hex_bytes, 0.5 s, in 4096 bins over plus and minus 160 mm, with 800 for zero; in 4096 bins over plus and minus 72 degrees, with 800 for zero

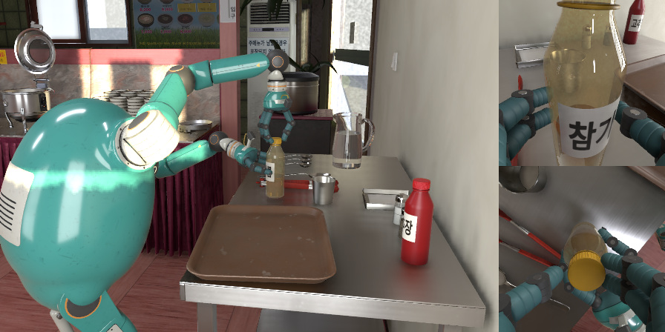R 86 286 1426, 1 100 0, -89 1 -46, 36, tips 0 -27 145, 12 26 147, -12 26 147. L 79 392 1428, 79 28 -55, -58 2 -82, 52, tips 0 35 145, 12 -33 146, -12 -34 146. Camera 480, 0 26 97, 100 0 0

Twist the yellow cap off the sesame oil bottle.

800800800800800800C868008477FF800833802800824802800800800800800800B5A800800800800800800800800800
